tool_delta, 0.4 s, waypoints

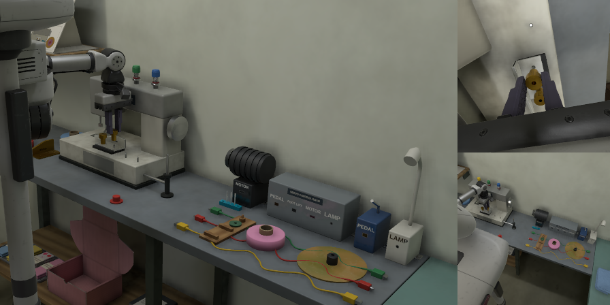R -342 557 1787, 1 100 1, -64 1 -77, 24. Base. Camera 708, 2 33 94, 100 -5 0

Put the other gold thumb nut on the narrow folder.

R499499512500499439478
